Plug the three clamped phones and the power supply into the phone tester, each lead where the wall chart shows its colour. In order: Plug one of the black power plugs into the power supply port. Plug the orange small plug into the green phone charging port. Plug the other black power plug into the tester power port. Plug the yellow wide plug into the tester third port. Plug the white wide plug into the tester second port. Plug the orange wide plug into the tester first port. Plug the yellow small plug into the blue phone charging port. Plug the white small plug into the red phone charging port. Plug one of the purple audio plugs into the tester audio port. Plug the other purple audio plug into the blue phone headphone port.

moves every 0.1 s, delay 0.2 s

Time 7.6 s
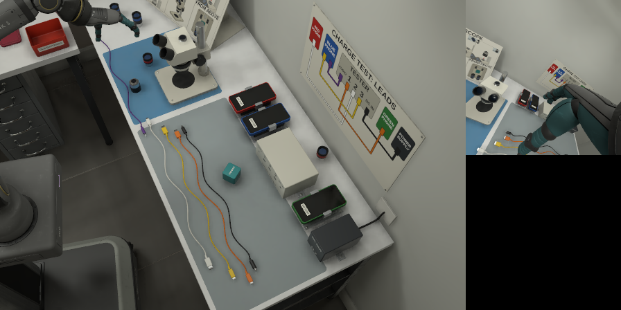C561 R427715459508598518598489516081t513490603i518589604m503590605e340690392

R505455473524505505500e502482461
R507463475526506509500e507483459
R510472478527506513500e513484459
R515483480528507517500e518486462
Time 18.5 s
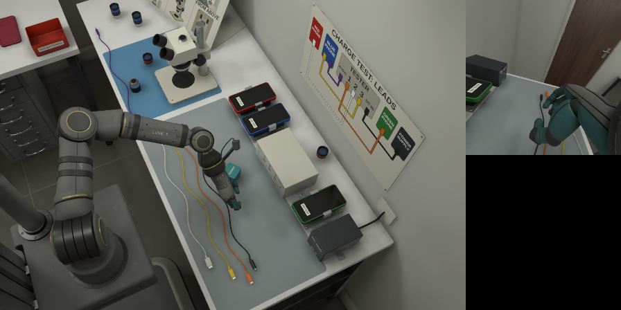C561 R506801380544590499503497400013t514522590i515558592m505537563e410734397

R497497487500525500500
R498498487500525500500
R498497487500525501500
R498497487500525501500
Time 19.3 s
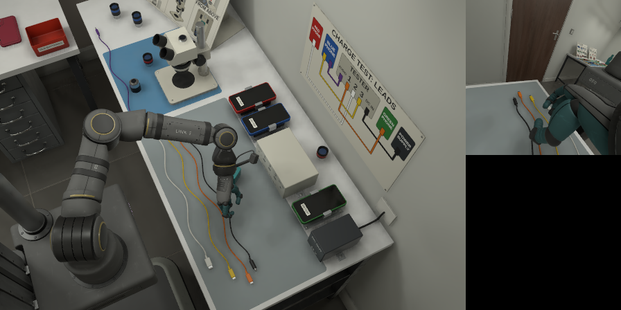C561 R504799371536590475448497415013t514522590i515558592m505537563e424737397

R499497487500524500500
R499498488500522500500
R499499489500519501500
R499502491500516501500
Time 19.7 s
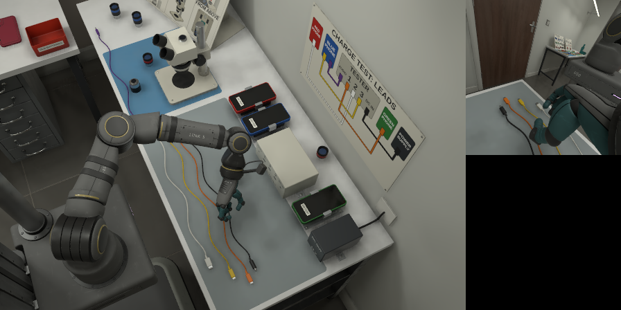C561 R503798367528590466426497432013t514522590i515558592m505537563e433737396

R499505493500513501500
R500508495500509500500
R500509497
R500507498
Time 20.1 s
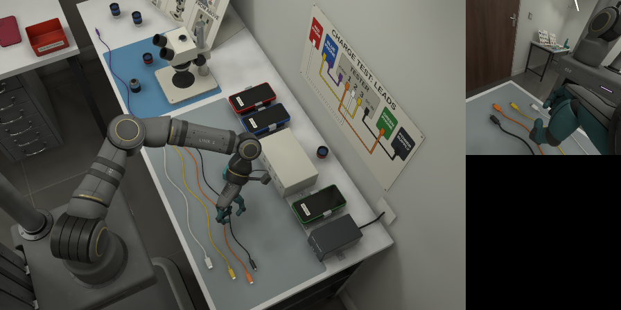C561 R502800365522590461417496445013t514522590i515558592m505537563e438738394

R500504499501501500500
hold
hold
hold
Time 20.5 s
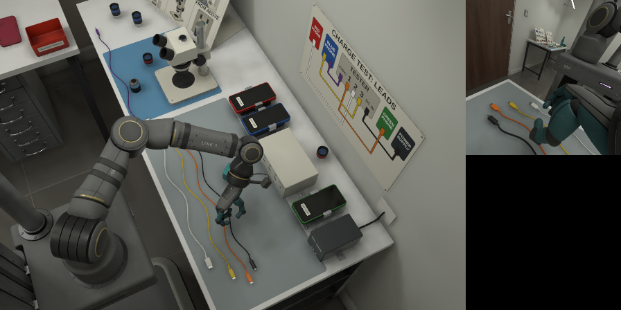C561 R502802364521590461415497447013t514522590i515558592m505537563e439739394

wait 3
R502502497
R504506493500499500500e502507500
R507512488500498500500
R510517483
R513522478500497500500
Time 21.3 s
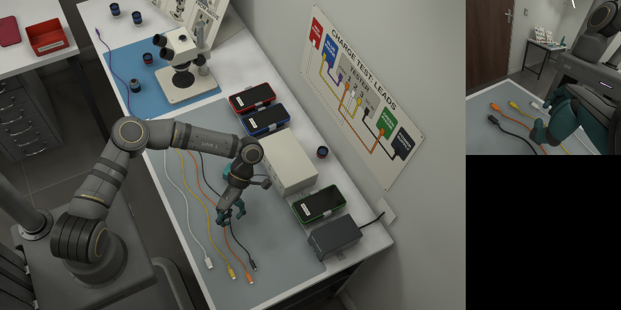C561 R503803363521590462416497446013t514522590i515558592m505537563e439740394

R516526474500497500500
R516526474500496500500
R515525475
R513521479500497500500
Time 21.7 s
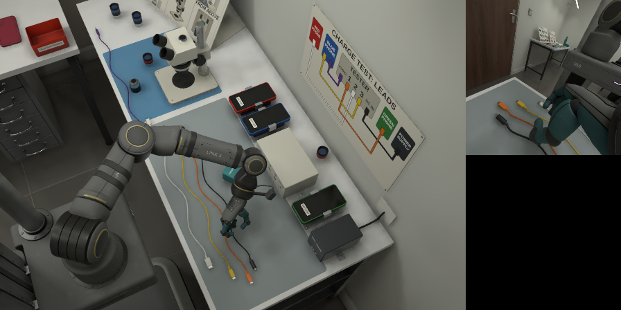C561 R507810356522590462417497444013t514522590i515558592m505537563e444745392

R511517483
R508513487500498499500
R505508491
R503504495
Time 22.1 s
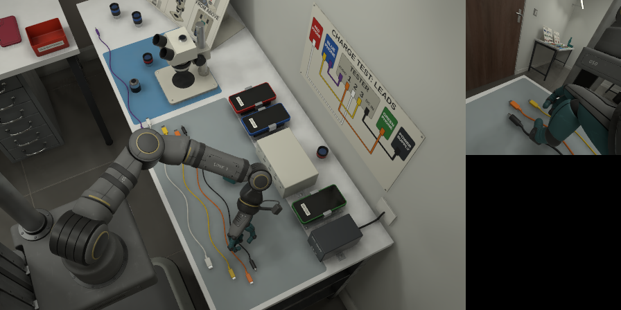C561 R511817350523590463419496442013t514522590i515558592m505537563e448748390

hold
hold
R500500499
hold
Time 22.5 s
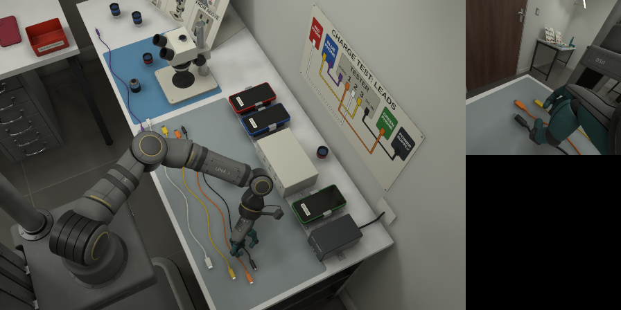C561 R512819348524590463419497441013t514522590i515558592m505537563e448749390

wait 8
R501504498
R503510496
R506519492500499501500
R508527490
R509529489
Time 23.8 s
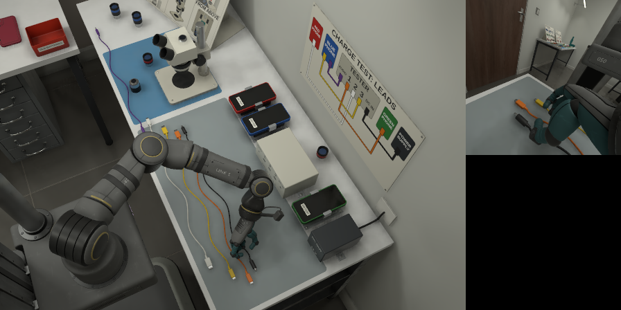C561 R513821347524590463419497441013t514522590i515558592m505537563e450751389

R508527490
R506520492
R504513495
R503509496
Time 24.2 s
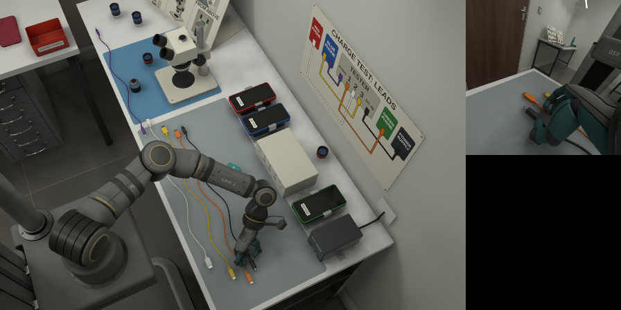C561 R515830344523590463420496440013t514522590i515558592m505537563e454756386

R502506497
R502505498
R502506497
Rt500499500
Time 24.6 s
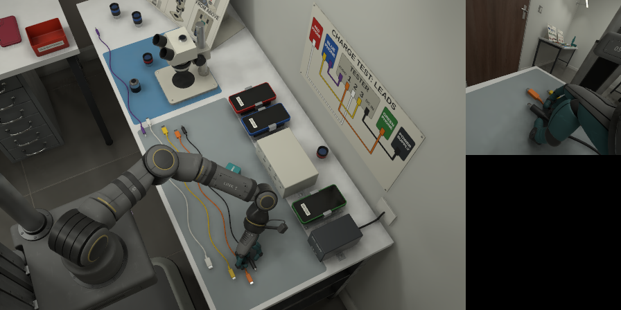C561 R516832343524590463420496440013t514522590i515558591m505537563e455757385

R502506497i499499501
Rt500499501
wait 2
R502503498t500504501i500496501
R502501498
Ri500501501
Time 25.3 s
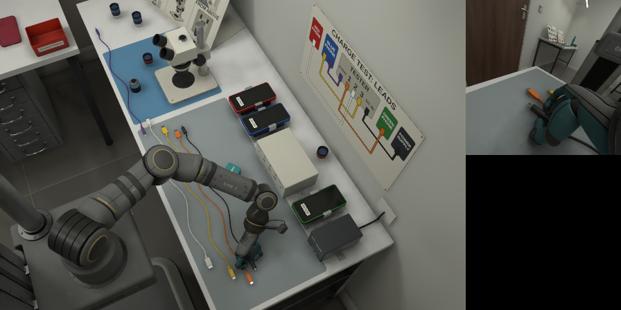C561 R516832343523590463420496440013t515522590i514557591m505537563e455757384

Rt500503500
hold
Rt500502500
Rt500502500
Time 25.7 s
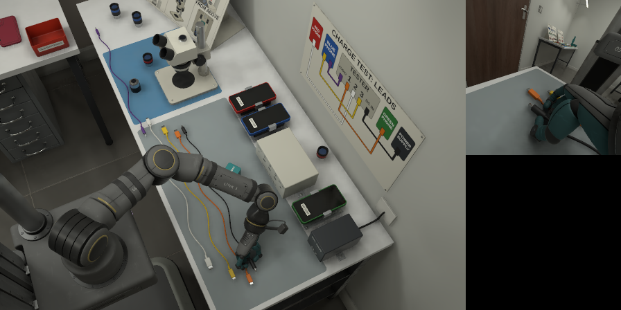C561 R516832343523590463420496440008t515526590i514557591m505537563e455757385

hold
hold
Rt500501500
Rt500501500
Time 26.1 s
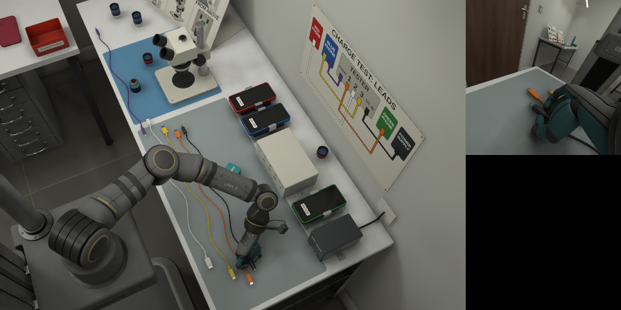C561 R516832343523590463420496440007t515528591i514557591m505537563e455757384

Rt500501500
Rt500501500
Rt500498499i500499500m500500499
Rt500503497i501494498m500500498
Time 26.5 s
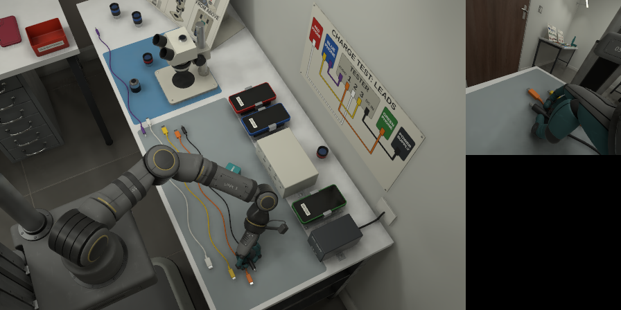C561 R516832343523590463420496440006t515528591i514557591m505537563e455757384

Rt501509495i502489496m500500497
Rt500497501i500501502m500499500
Ri499502502m500500502
Rt500501500i500497500m500500501
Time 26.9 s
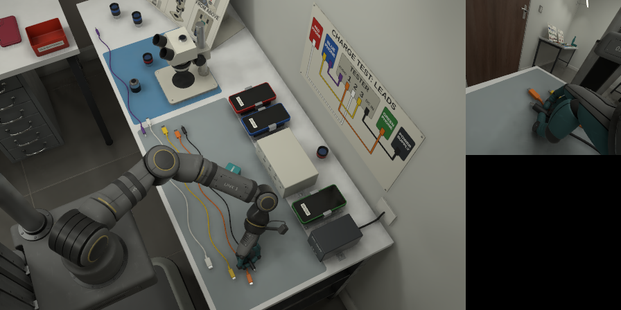C561 R516832342524590463420496440001t515531588i515552589m505537561e455757384

Rt501509496i502490496m500500497
Rt501514493i502487494m500500497
Rt501510496i502490496m500500497
Rm500500497
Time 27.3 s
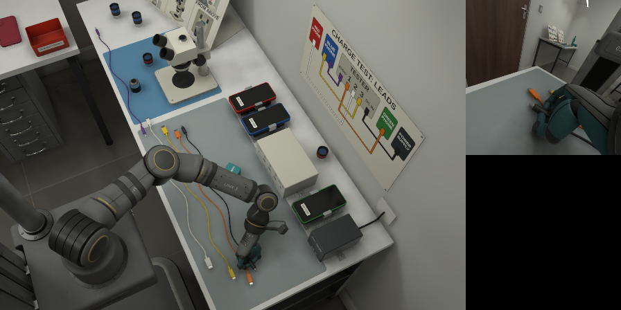C561 R516832342524590463420496440000t515531588i515550590m505536559e455757384

Rt502510495i502490495
Rt502512494i502488494m500500497
Rt502513493
Rm500500498
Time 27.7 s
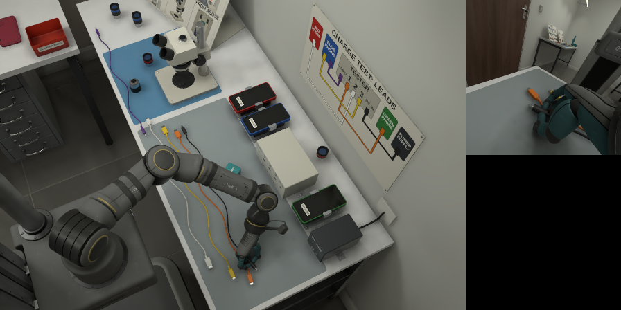C561 R516832343524590463420496440000t515532589i515550590m506536556e455757384

Rt502512494
R500498499t501506497i501494497m500500501
R500497499t500496501i500502500m500500505e498502501
R500496499t500490503i499508501m500499506
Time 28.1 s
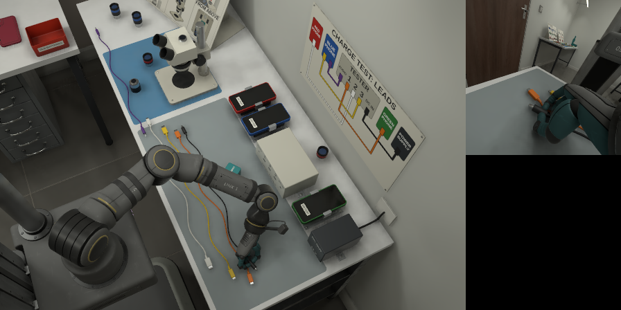C561 R516832343524590463420496440000t515532589i515550591m506536555e455757385

R500496499t500489501i499508501m500500505
Rt500492501m500501504
R500498500t500497499
hold
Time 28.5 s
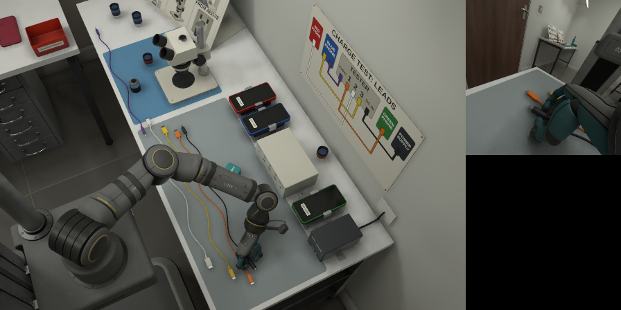C561 R516831342524590463420497440013t515521591i514558592m506536561e454757385

hold
hold
R501500500t500503500i500496500
R502500500t500505500i500495500
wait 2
